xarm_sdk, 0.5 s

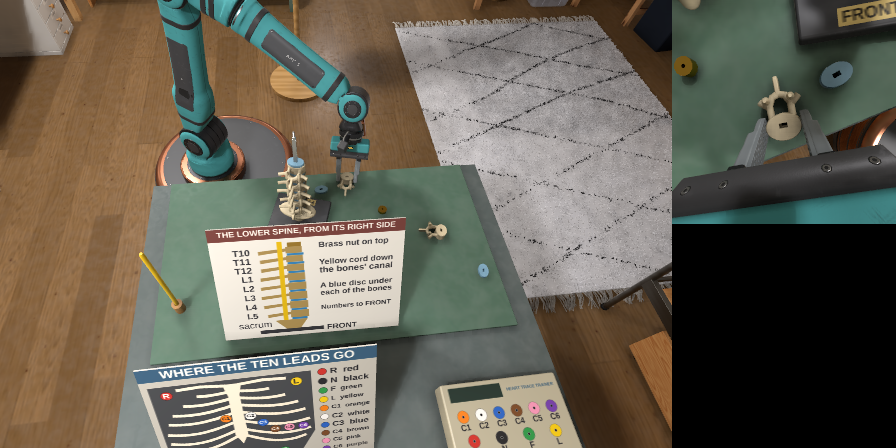R 6 617 27, 34 21 -92, 52 -86 0, 41. Base. Camera 672 1024 989, -45 -29 -84, -60 80 4
arm.set_servo_cartesian([5.9, 617.1, 27.1, 180.0, -23.7, 31.2])
arm.set_gripper_position(320)
base.move(0.0, 0.0, 0.0)

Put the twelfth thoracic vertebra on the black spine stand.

arm.set_servo_cartesian([10.2, 617.3, 64.6, 180.0, -23.7, 31.2])
arm.set_gripper_position(287)
base.move(0.1, 0.1, 0.0)
